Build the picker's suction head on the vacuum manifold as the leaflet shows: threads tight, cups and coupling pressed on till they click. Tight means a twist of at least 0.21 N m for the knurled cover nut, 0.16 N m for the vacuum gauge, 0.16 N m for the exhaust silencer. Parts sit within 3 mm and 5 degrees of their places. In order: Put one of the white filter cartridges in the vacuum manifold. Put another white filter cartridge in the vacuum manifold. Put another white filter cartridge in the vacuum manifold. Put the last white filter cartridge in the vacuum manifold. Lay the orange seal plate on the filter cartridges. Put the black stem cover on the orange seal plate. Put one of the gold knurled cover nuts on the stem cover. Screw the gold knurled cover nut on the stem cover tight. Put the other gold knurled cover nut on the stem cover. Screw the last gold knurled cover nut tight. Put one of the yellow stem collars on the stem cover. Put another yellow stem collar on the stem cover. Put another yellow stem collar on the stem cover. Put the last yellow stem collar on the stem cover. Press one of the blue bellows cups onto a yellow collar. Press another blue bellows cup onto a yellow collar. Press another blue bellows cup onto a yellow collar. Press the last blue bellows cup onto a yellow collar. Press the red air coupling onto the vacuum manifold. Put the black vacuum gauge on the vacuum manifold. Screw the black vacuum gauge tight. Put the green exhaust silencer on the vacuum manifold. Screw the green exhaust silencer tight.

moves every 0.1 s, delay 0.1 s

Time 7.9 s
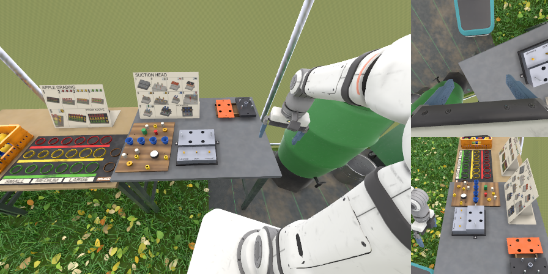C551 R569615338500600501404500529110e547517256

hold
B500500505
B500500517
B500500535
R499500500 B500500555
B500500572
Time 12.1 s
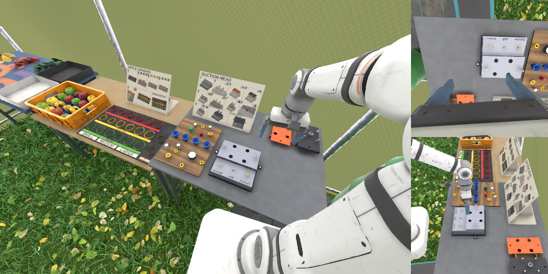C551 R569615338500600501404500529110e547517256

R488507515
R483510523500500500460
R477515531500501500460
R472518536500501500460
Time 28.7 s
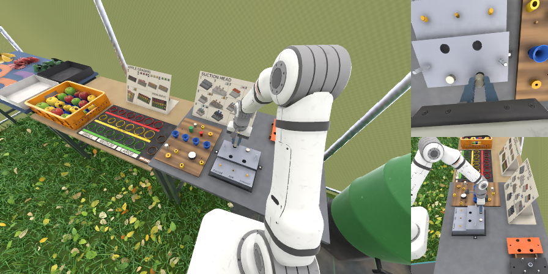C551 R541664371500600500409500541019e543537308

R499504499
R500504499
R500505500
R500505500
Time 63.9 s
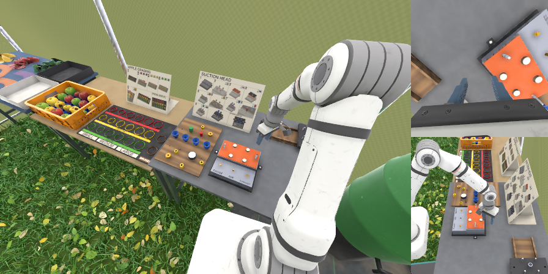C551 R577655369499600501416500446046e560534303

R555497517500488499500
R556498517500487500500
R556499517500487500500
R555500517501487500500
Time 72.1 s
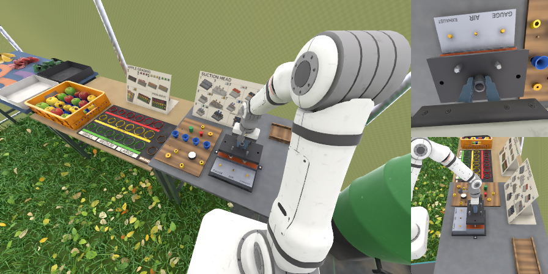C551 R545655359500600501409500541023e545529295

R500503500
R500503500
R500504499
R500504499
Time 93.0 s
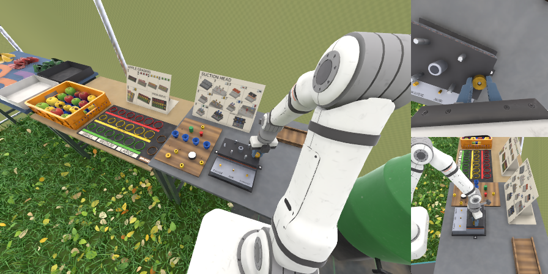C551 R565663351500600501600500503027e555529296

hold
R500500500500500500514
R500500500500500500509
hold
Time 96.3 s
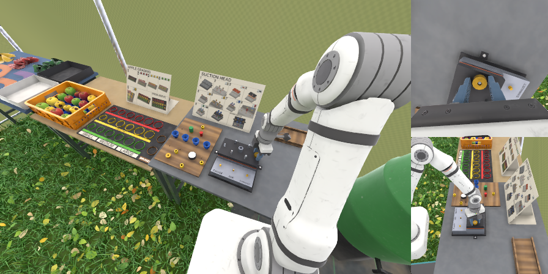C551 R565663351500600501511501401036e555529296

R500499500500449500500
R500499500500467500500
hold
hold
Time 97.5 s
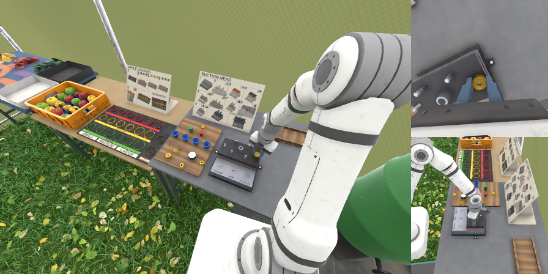C551 R565663351500600500571500430027e555529296

R500500500500542500500
R500500500500553500500
R500500500500555500500
R500500500500555500500
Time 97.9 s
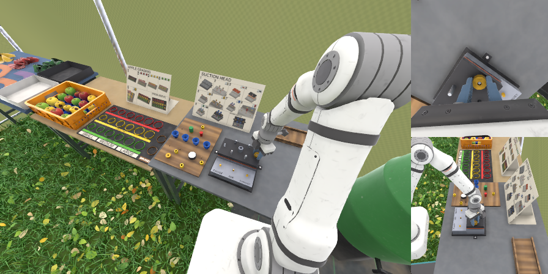C551 R565663351500600501520501402027e555529296

R500500500500555500500
R500500500500555500500
R500500500500555500500
R500500500500555500500
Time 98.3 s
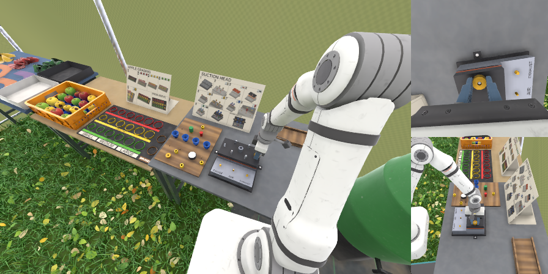C551 R565663351500600501445501417027e555529296

R500500500500555500500
R500500500500555500500
R500500500499555500500
R500500500499555500500
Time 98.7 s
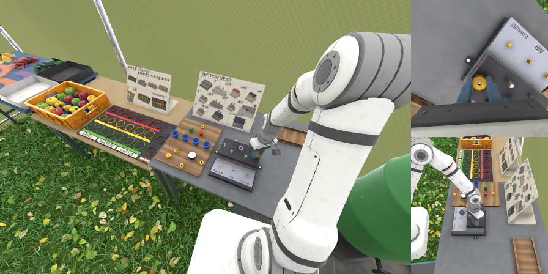C551 R565663351500600501402500480027e555529296

R500500500500555500500
R500500500500555500500
R500500500500555500500
R500500500500555500500
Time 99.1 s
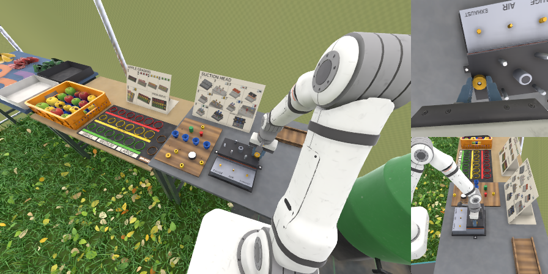C551 R565663351500600501417500556027e555529296

R500500500500555500500
R500500500500555500500
R500500500500555500500
R500500500500554500500
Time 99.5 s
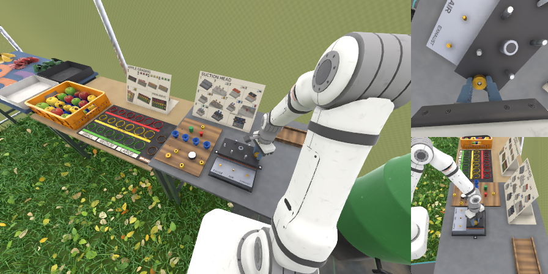C551 R565663351500600501481499598027e555529296

R500500500500555500500
R500500500500555500500
R500500500500555500500
R500500500500555500500
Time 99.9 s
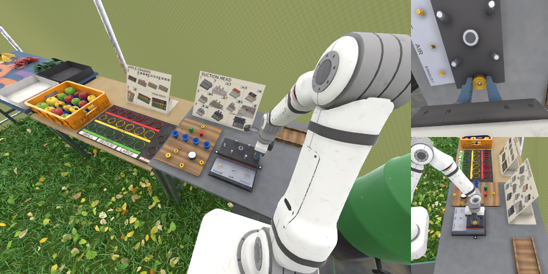C551 R565663351500600501556499583027e554529296

R500500500500555500500
R500500500500555500500
R500500500500551500500
R500500500500533500500
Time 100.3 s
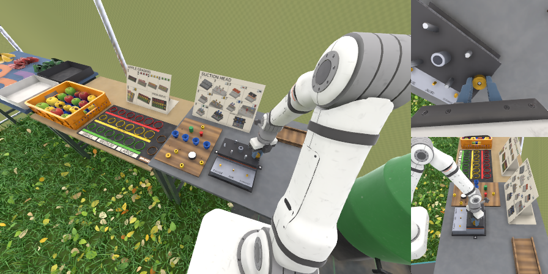C551 R565663351500600501598500520027e555530296

R500500500500513500500
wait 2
R500500500500500500515
R500500500500500500509
hold
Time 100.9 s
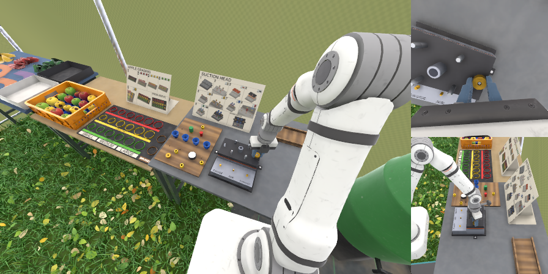C551 R565663351500600501600500500027e555530297

hold
R500500500500496500500
R500500500500478500500
R500500500500459500500
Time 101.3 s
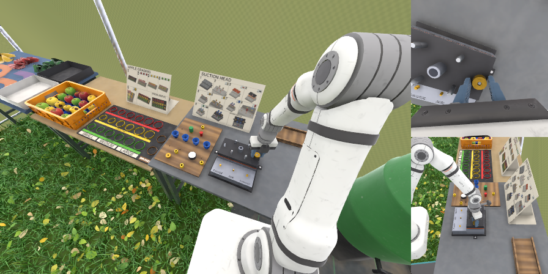C551 R565663351500600501600500502036e555530297

R500500500500448500500
R500500500500445500500
R500500499500445501500
R500500499500445501500
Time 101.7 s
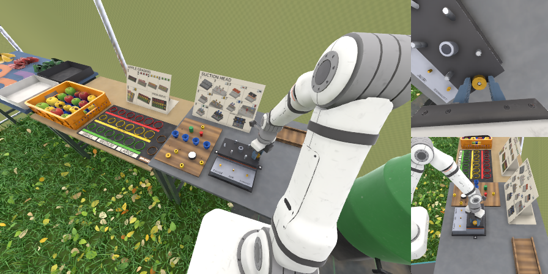C551 R565663351500600501577499563036e555530297

R500500500500445500500
R500500500500445500500
R500500500500446500500
R500499500500446500500
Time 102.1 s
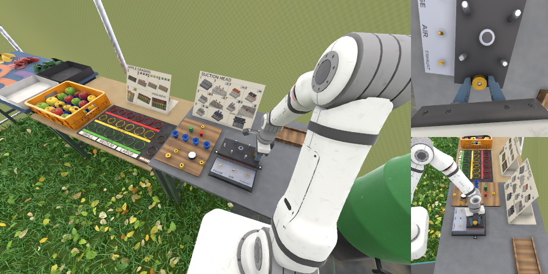C551 R565663351500600501510499600036e555530297

R500499500500445500500
R500500500500445500500
R500500500500445500500
R500500500500445500500
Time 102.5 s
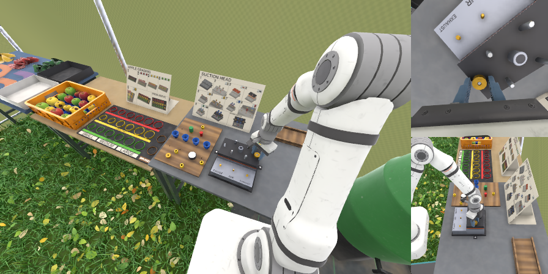C551 R565663351500600501437500577036e555530297

R500500500500445500500
R500500500500445500500
R500500500500445500500
R500499500500446500500
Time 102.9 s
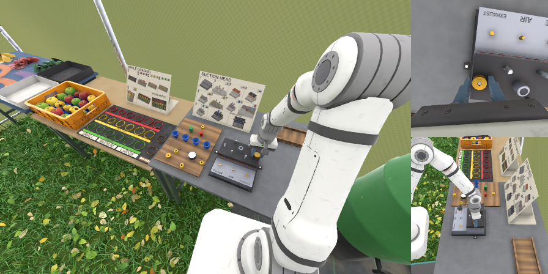C551 R565663351500600501400500510036e555530297

R500499500500446500500
R500500500500445500500
R500500499500445500500
R500500499500445500500
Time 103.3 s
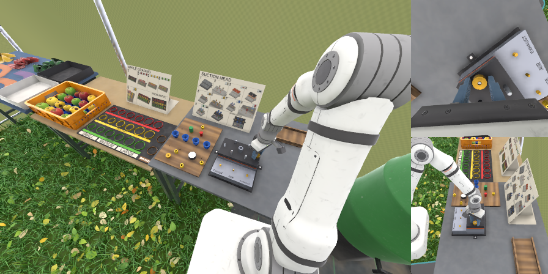C551 R565663351500600501422500437036e555530297

R500500500500445500500
R500500500500445500500
R500500500500445500500
R500500500500446500500
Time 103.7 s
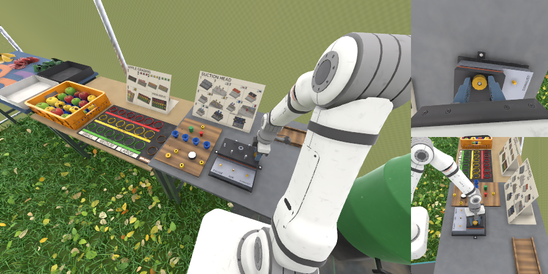C551 R565663351500600501490501400036e555530297

R500500500500446500500
R500500500500449500500
R500499500500467500500
R500499500500487500500
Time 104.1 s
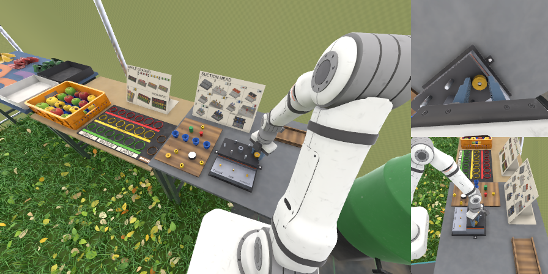C551 R565663351500600500562500421036e555530297

hold
R500500500500500500464
hold
hold
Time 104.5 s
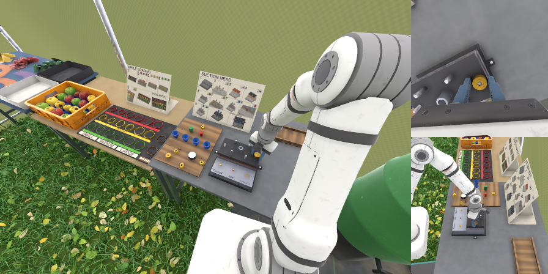C551 R565663351500600500570500429036e554530297

hold
R500500500500504500500
R500500500500522500500
R500500500500541500500
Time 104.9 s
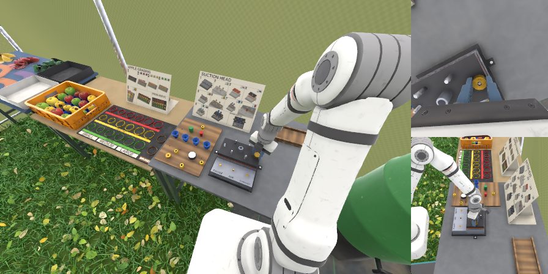C551 R565663351500600500569500428027e554530297

R500500500500552500500
R500500500500555500500
R500500500500555500500
R500500500500555500500
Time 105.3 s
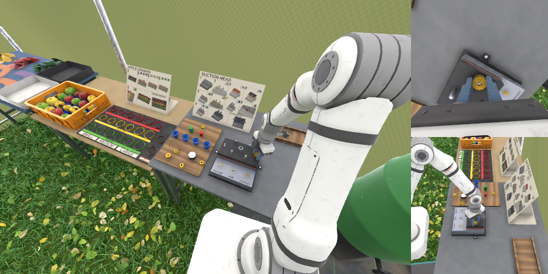C551 R565663351500600500510500400027e555530297

R500500500500555500500
R500500500500555500500
R500500500500554500500
R500500500500554500500
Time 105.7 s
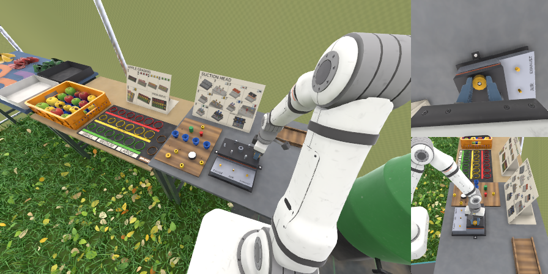C551 R565663351500600501436500423027e555530297

R500500500500555500500
R500500500500555500500
R500500500500555500500
R500500500500555500500
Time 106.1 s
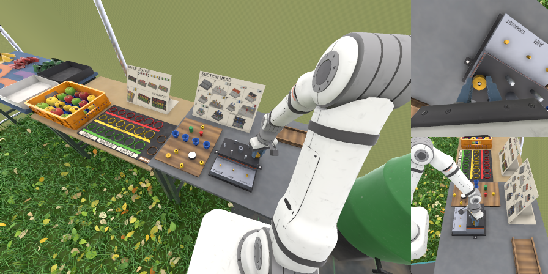C551 R565663351500600501400500490027e555530297

R500500500499555500500
R500500500499555500500
R500500500499555500500
R500500500500554500500
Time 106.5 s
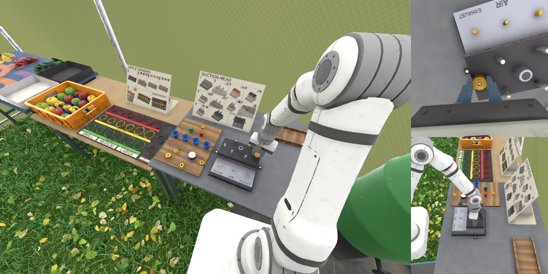C551 R565663351500600501423499563027e555530297

R500500500500554500500
R500500500499555500500
R500500500499555500500
R500500500499555500500
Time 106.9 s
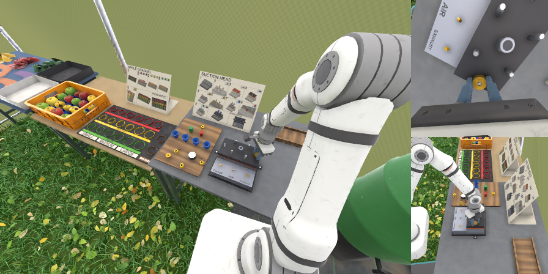C551 R565663351500600501490499599027e555530297

R500500500499555500500
R500500500500555500500
R500500500500555500500
R500500500500555500500
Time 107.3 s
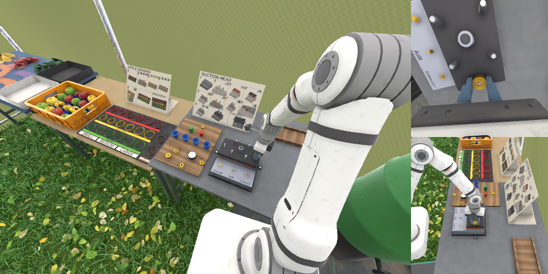C551 R565663351500600501563499578027e555530297

R500500500500555500500
R500500500500551500500
R500500500500533501500
hold
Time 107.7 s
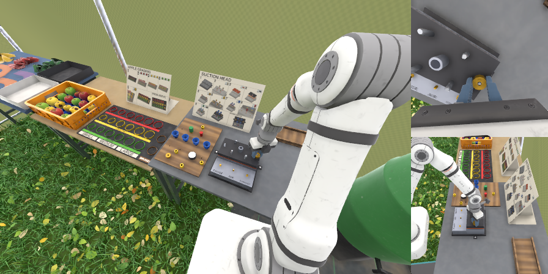C551 R565663351500600501599499512027e555530297

hold
hold
R500500500500500500515
R500500500500500500509
hold
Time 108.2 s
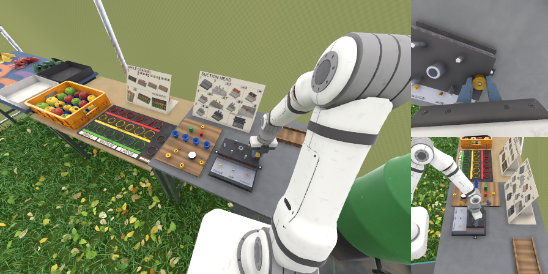C551 R565663351501600501600499501027e555530297

hold
hold
hold
R500500500500488500500
R500500500500468500500
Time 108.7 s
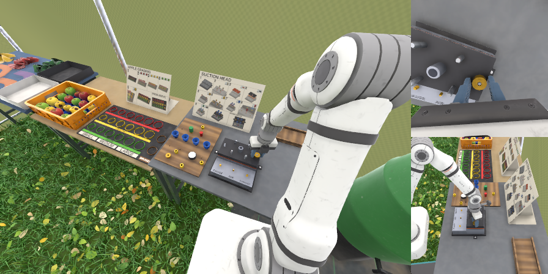C551 R565663351500600501600500501036e555530297

R500500499500452500500
R500500499500446500500
R500500500500445500500
R500500500500445500500
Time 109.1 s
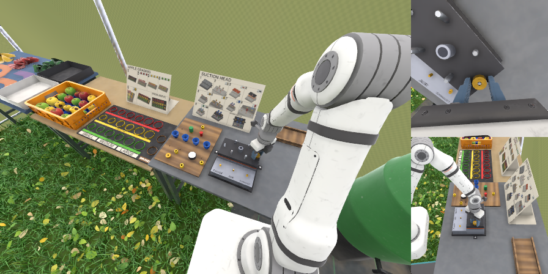C551 R565663351500600501583499556036e555530297

R500500500500445500500
R500499500500445500500
R500499500499445500500
R500500500499445500500
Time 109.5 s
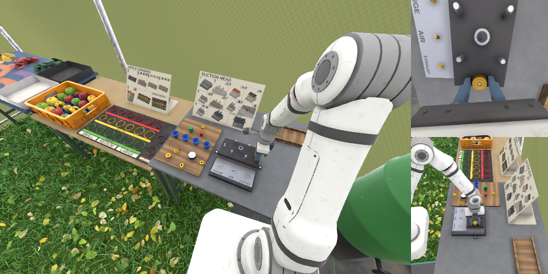C551 R565663351500600501519499598036e555530297

R500500500500446500500
R500500500500446501500
R500500500500445500500
R500500500500445500500
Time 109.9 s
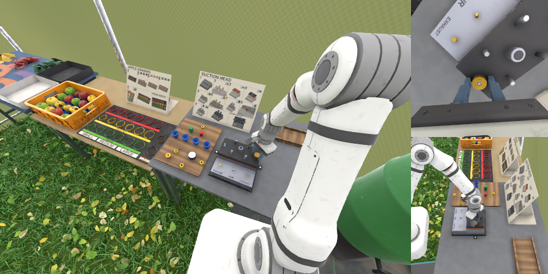C551 R565663351500600501444499583036e555530297

R500500500500445500500
R500499499500445500500
R500500500500445500500
R500500500500445500500
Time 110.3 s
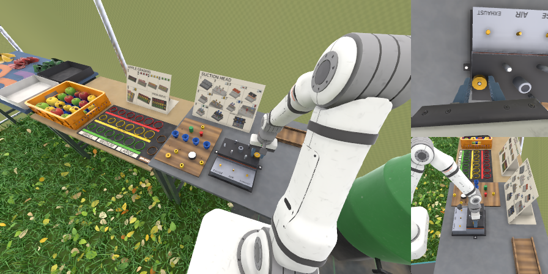C551 R565663351500600501402500519036e555530297

R500500500500445500500
R500500500500446500500
R500500500500446500500
R500500500500445500500
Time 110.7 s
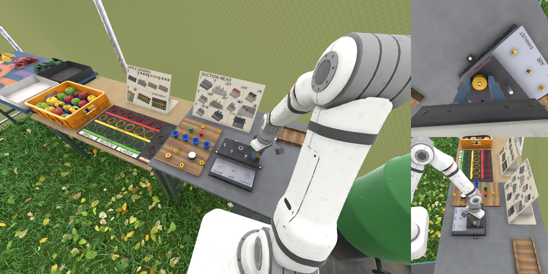C551 R565663351500600501417500444036e555530297

R500499500500445500500
R500499499500445500500
R500500500500445500500
R500500500500445500500
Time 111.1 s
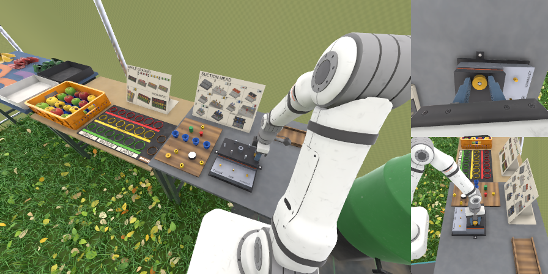C551 R565663351500600500481500402036e555530297

R500500500500445500500
R500500500500445500500
R500500500500457500500
R500500500500478500500
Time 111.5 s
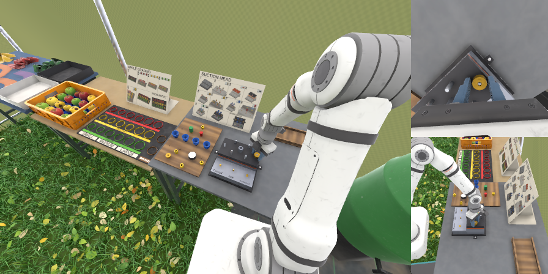C551 R565663351500600500556500417036e555530297

hold
hold
R500499500500501501493
hold
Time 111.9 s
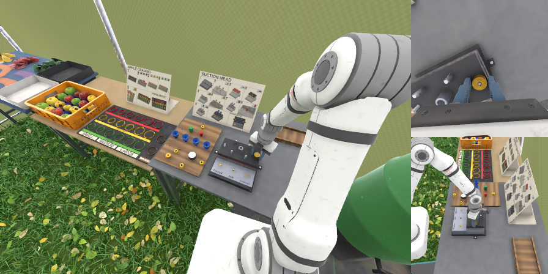C551 R565664351500600500571500430036e555530297

R500500500500500500500
R500500500500500499493
hold
hold
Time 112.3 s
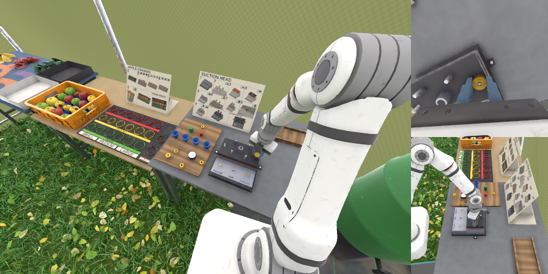C551 R565663351500600500571500430027e555530297

R500500500500512500500
R500500500500534500493
R500500500500550500504
R500500500500556500500
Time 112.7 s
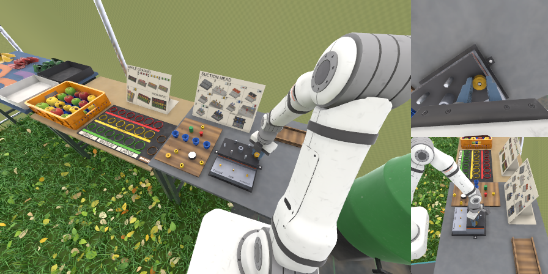C551 R565663351500600500555500416027e555530297

R500500500500557500500
R500500500500557500500
R500500500500557500500
R500500500500557500500
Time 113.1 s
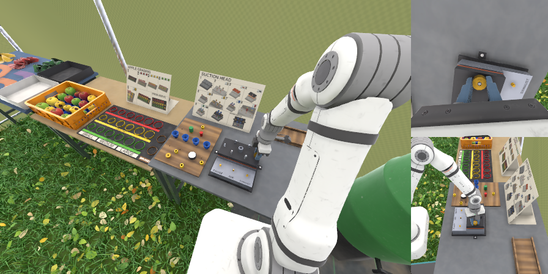C551 R565663351500600501477500403027e555530297

R500500500500557500500
R500500500500557500500
R500500500500557500500
R500500500500557500500
